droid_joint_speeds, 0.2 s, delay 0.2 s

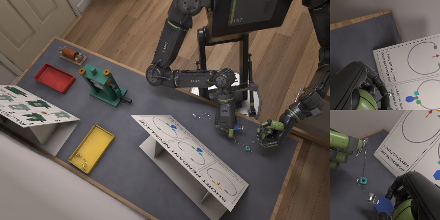R joints 28 33 -50 126 7 -91 84, 444 -106 892, 17 27 -95, 93 -37 6, 12, tips 17 28 107, 18 64 107, 7 45 63, -10 43 56, -22 42 51. L joints 32 24 -42 98 66 -42 91, 506 -53 975, -8 -100 -3, -82 5 57, 0, tips 17 -38 107, 19 -52 108, 7 -45 62, -10 -43 56, -22 -42 51. Torso joints 446. Base. Camera 778 -302 1871, -43 -7 -90, 10 99 -12

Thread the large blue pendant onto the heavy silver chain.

[-0.17, 0.14, -0.17, 0.07, -0.76, 0.51, 0.17, 1.00, 0.000, 0.000, 0.000, 0.000, 0.000, 0.000, 0.000, 0.000, 0.000, 0.000, 0.000, 0.000, 0.000, 0.000, 0.000, 0.00, 0.00, 0.00, 0.00, 0.00, 0.00, 0.00, 1.00, 0.000, 0.000, 0.000, 0.000, 0.000, 0.000, 0.000, 0.000, 0.000, 0.000, 0.000, 0.000, 0.000, 0.000, 0.000, 0.000, 0.000, 0.000, 0.00]
